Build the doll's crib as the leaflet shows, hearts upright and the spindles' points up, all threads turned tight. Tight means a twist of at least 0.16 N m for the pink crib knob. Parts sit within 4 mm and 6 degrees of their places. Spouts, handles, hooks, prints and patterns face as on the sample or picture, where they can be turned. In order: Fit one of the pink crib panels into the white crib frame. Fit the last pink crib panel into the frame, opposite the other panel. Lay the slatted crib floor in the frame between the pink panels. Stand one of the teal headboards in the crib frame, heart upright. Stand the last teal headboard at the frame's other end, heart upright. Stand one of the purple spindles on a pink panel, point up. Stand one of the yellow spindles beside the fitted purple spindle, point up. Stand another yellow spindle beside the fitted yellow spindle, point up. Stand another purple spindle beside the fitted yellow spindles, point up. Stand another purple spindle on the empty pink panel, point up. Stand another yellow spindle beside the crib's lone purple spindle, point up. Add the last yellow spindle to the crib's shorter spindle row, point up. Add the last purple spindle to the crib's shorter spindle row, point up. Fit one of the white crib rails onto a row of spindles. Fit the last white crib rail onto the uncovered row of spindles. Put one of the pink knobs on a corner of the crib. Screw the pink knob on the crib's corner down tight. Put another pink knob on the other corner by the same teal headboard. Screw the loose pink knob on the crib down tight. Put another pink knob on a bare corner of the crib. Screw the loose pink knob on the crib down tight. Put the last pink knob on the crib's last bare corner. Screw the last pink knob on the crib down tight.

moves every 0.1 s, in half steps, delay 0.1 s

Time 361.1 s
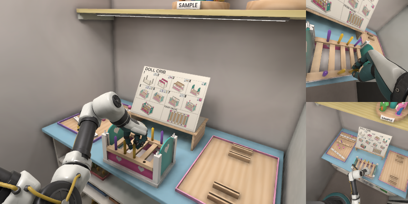C524 R485613404496600500589504545012t515530625i523554627m506560625r490541561l479540555e449591317

Rt500491499i500518499m500512500r500499504l500500503
Rt500496500r500499503l500500502
Ri501503499l500500502
Rr500500502
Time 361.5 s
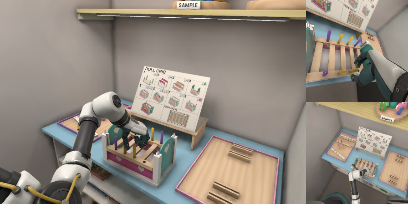C524 R485613404496600500589504545036t515521624i523572626m506572625r491540564l478540558e449591317

hold
Rl501499501
hold
hold
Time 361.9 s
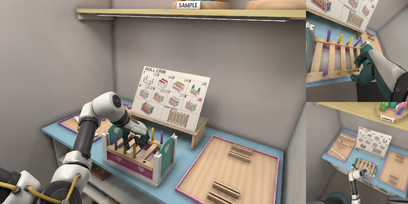C524 R485613404496600500589504545036t515521625i524572625m506572625r491540566l479539559e449591317

R498490501
R498472501
R502448506500502500500
R508432514500504500500
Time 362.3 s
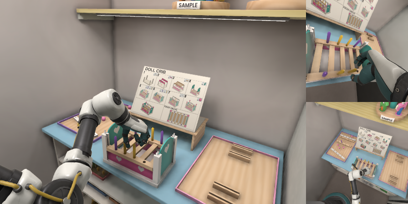C524 R486608405496600501589504545036t515521625i524572625m506572625r491540566l479539559e451589319

R512436523500508500500
R514454529500510500500
R509476526
R503490515499504498500
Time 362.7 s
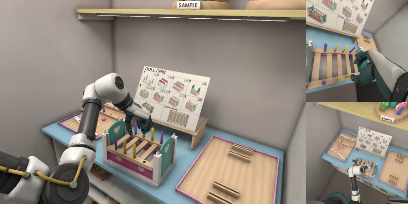C524 R488598410495600501591504540036t515521625i524572625m506572625r491540566l479539559e450587330

hold
hold
hold
B502499503
B507496512
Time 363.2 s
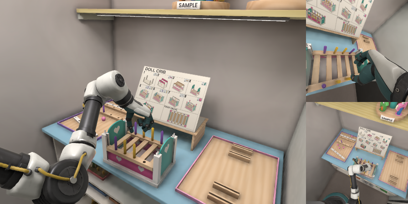C524 R488598410496600500592503539036t515521625i524572625m506572625r491540566l479539559e449588332

B514491525
R501504504 B522486539
B529483551
B535480560
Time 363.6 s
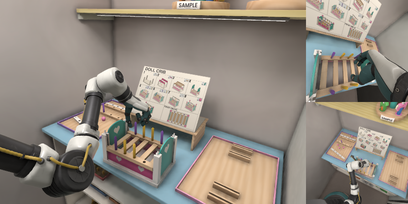C524 R485598428496600500588503547036t515521625i524572625m506572625r491540566l479539559e452587350

B539478569
B542477574
B544476577
B545475577
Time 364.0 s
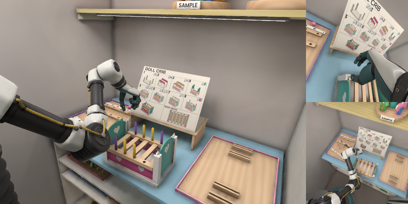C524 R469598469496600499577503564036t515521625i524572625m506572625r491540566l479539559e453588387

B543476575
B540478570
B536480564
B531483554
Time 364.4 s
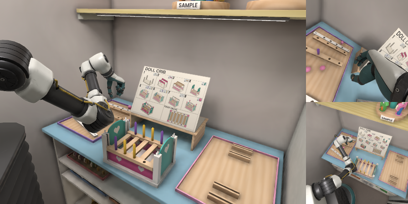C524 R444598508497600498561503579036t515521625i524572625m506572625r491540566l479539559e446588423

B524486543
B517490530
B509494516
hold
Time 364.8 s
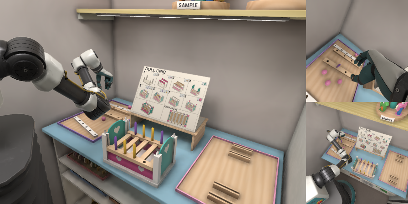C524 R426598526497600498552504586036t515521625i524572625m506572625r491540566l479539559e440588439

hold
hold
hold
hold
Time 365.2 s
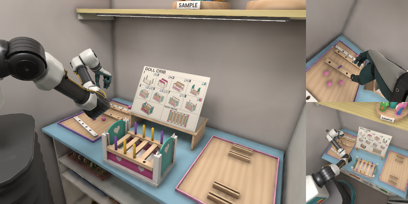C524 R426598526497600498551503586036t515521625i524572625m506572625r491540566l479539559e440588439

R496514514500502498500
R492528526502504498500
R484556534502506496500
R484576532502506496500
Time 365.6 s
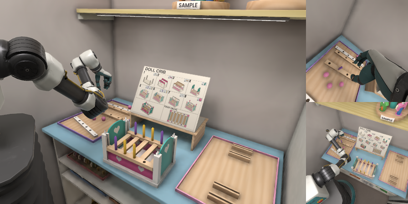C524 R426601530497600499553503585036t515521625i524572625m506572625r491540566l479539559e434590440

R486580524502506496500
R490570516
R492554508502504498500
R496544504502502498500
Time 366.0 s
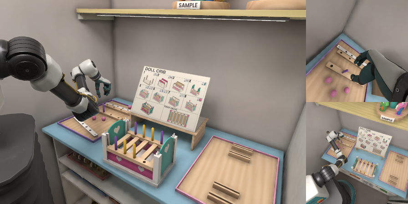C524 R424615535499600499556501583036t515521625i524572625m506572625r491540566l479539559e426593439

R498526500
hold
hold
hold
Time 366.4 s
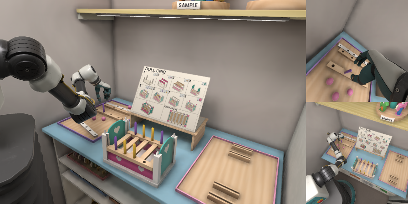C524 R423620535500600500556500583036t515521625i524572625m506572625r491540566l479539559e425594438

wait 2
R498516500t500506500i500496500m500495500
R496532500
R496542500t500506500i500495500
R496542500t500506500i500496500m500495500
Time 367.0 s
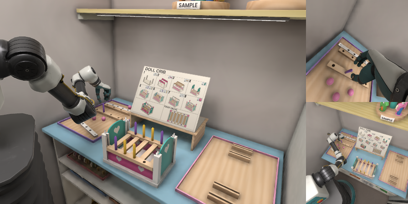C524 R423624535500600500556500583028t515526625i524569625m506568625r491540566l479539559e424595438

R498538500t500505500i500496500m500495500
R498530498t500505500i500496500
R498516498t500505500i500495500m500495500
R498508498t500505500i500495500m500495500
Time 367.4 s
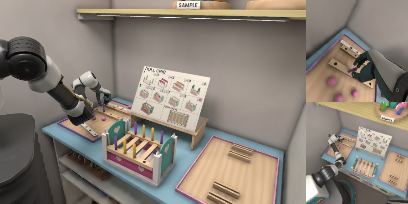C524 R423630536500600500556500583017t515532625i524564625m506563625r491540566l479539559e423596436

Rt500505500i500495500m500495500
Rt500505500i500495500m500495500
Rt500505500i500495500m500495500
Rt500502500i500495500m500497500
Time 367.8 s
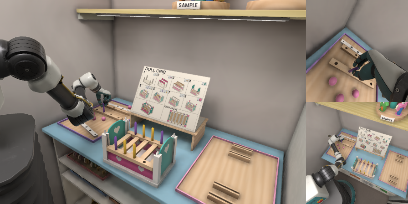C524 R423631536500600500556500583006t515537625i524558625m506557626r491540566l479539559e423596436

Rt499501499i500495500m500500499
Rt500503499i499497500m500498499
Rt500509497i499499499m500496498r499500499l500500499
Rm500496499r499500497l500500498
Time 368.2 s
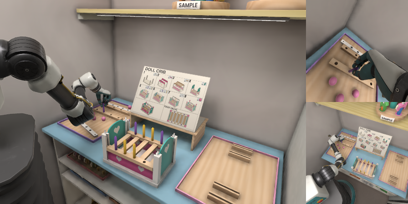C524 R423631536500600500556500583004t515537625i524555626m506557625r491540566l479539559e423596436

Rt501509498
R500490498t501507498i499498499r500500497l500500498
R500472498
R500448500i499497499r500501498l500501498
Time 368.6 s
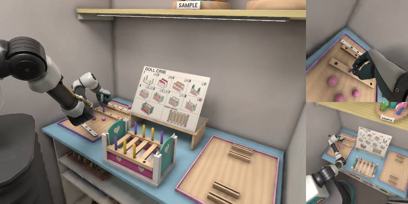C524 R423630535500600500556500583003t516539625i524557625m506557626r490540563l479539557e424596437

R498426498
R500410496
R504400494502502500500
R508396490504502500500
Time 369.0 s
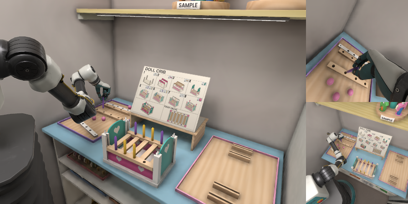C524 R423615535500600500556500583003t516538625i523557625m506557626r490541561l478540555e426592440

R512392484506500500500
R518398474504498500500
R524402468504496500500
R524418464504494500500
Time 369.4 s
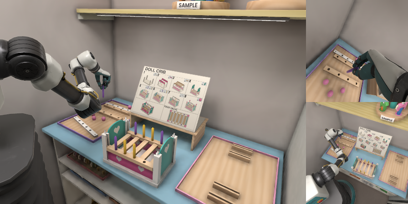C524 R426595532500600504556497583003t516538625i523557625m506557626r490541561l478540555e434587443

R522444464502492500500
R514472470498492500500
R506488484t499506498i500497499r500500499
hold
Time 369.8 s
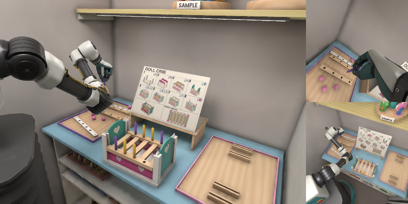C524 R430585526500600505552496585003t516538625i524557625m506557626r490541561l478540555e445583441

hold
hold
B499500499
B495502493
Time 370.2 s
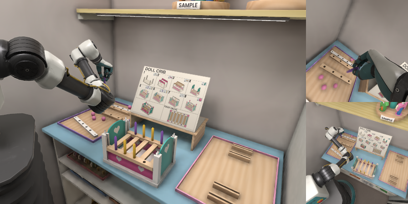C524 R430584526500600504552496585003t515538625i524556625m506557626r490541561l478540555e445582441

B488506481
B478510467
B469514455
B462518444
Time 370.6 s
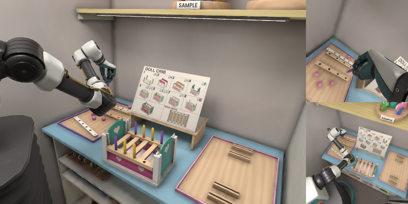C524 R441585515500600504558497582003t515538625i524556625m506557626r490541561l478540555e452582426

B457521434
B453523427
B451524425
B451525424
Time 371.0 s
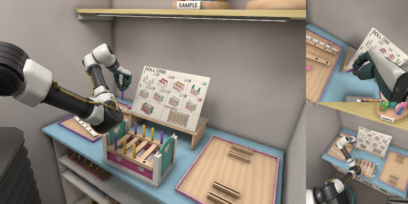C524 R469584477501600504573496569003t515538625i524556625m506557626r490541561l478540555e463582386

B452525425
B454523429
B458521436
B464517445
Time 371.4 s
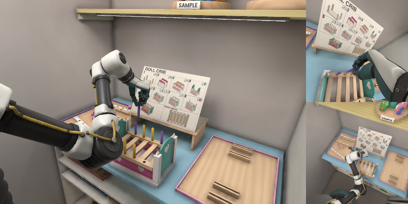C524 R491584430502600504586496551003t515538625i524556625m506557626r490541561l478540555e465582345

B471514455
B480509469
B488505482
hold
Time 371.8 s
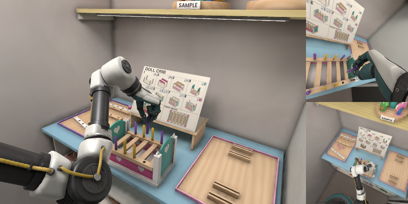C524 R498584403502600504591496541003t515538625i524556625m506557626r490541561l478540555e463582325

Rt501506499m500495498
hold
hold
R496500498
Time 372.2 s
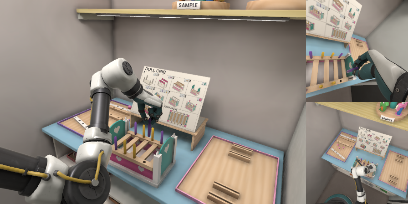C524 R499585403502600504591497540003t516538625i524556625m506556626r490541561l478540555e463582325

hold
hold
hold
R491514487498496501500
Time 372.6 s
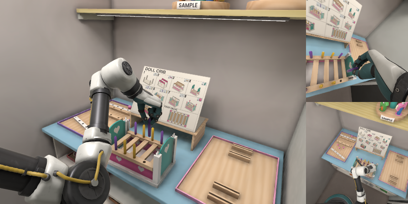C524 R499584403502600504591496540003t516538625i524556625m507556626r490541561l478540555e463582325

R484534474495492503500
R484562470495492503500
R485582479495494503500
R489582488
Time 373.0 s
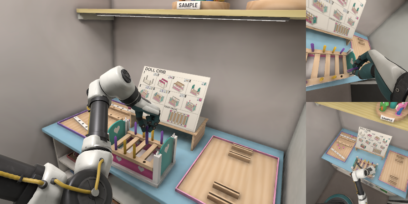C524 R496595398500600501589499545003t516538625i524556625m507556626r490541561l478540555e465583314

R494564495
R499544498
R497532500
R497526500
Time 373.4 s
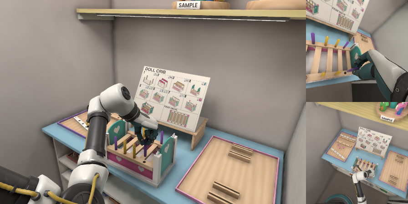C524 R495605398500600500589500545003t516538625i524556625m507556626r490541561l478540555e463587311

R497522500
hold
R498506501
Rt499507498
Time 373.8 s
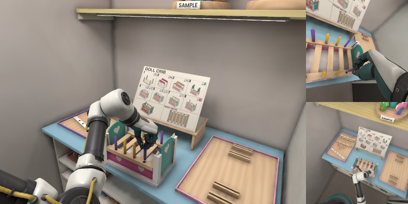C524 R495608397500600500589500545003t516538625i524556625m507556626r490541561l478540555e461588311

hold
R497500500
hold
hold
hold
